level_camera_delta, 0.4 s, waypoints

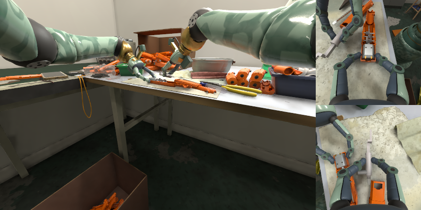R 30 70 432, -44 74 51, 76 0 65, 7, tips 0 -9 96, 0 9 97. L -22 83 407, 68 58 -45, -56 0 -83, 21, tips 0 16 96, 0 -16 96. Head 32 23. Camera 95, 0 39 92, 100 0 0

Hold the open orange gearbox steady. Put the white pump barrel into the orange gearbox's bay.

R519485457500481500493t500504499i500494498 L500500500500500500485t500488496i500518493
